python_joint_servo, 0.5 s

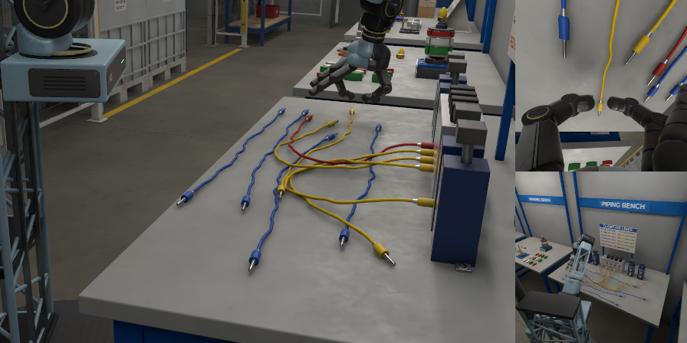R joints 6 58 39 80 -23 52 -137, 792 293 900, -9 22 -97, -98 16 12, 19, tips 0 -23 158, 30 125 157, 0 20 160, -30 124 157. Torso joints 522. Base. Camera 368 -1426 1293, 9 94 -33, 100 -8 4
arm.servo_j([0.098, 1.008, 0.673, 1.397, -0.406, 0.912, -2.395])
arm.gripper.move(0.019)
arm.move_thumb(0.000, -0.023, 0.158)
arm.move_index(0.030, 0.125, 0.157)
arm.move_middle(0.000, 0.020, 0.160)
arm.move_ring(-0.030, 0.124, 0.157)
torso.move(0.522)
base.move(0.000, 0.000, 0.000)

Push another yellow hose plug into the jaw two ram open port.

arm.servo_j([-0.026, 1.102, 0.685, 1.258, -0.467, 0.974, -2.482])
arm.move_index(0.030, 0.126, 0.156)
